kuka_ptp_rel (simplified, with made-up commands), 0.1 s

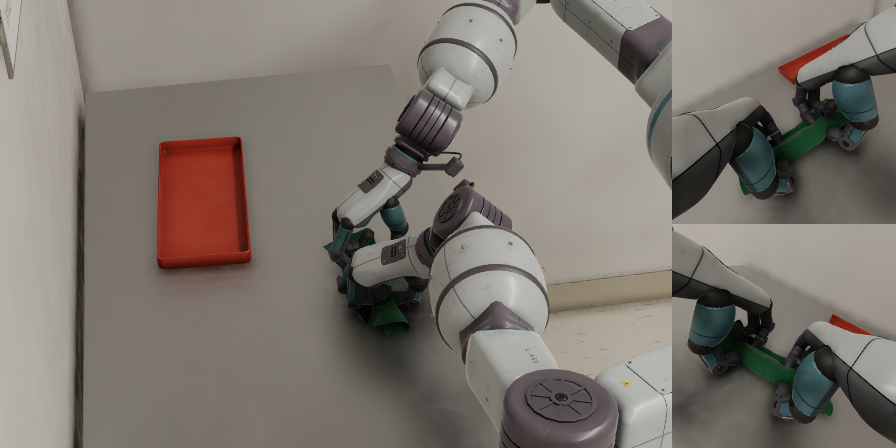R joints -22 107 48 132 63 -43 64, 627 -238 -1, 0 22 -97, 98 18 4, 12, tips 25 33 133, 27 77 135, 9 54 93. L joints 129 24 -98 123 49 -74 102, 625 -152 -1, 0 -22 -97, -99 16 -3, 12, tips 24 -33 133, 26 -77 136, 9 -54 93. Torso joints 308. Base. Camera 873 1093 1135, -11 -78 -61, -99 15 -1

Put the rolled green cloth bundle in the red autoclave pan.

R: PTP_REL {A1 0.02, A2 -0.05, A3 0.00, A4 0.03, A5 0.00, A6 -0.01, A7 -0.02}
R: GRIP(6.3)
R: SET_index({index_x -0.8, index_y -1.2, index_z 0.1})
L: GRIP(6.6)
L: SET_index({index_x 0.4, index_y 1.2, index_z 0.1})
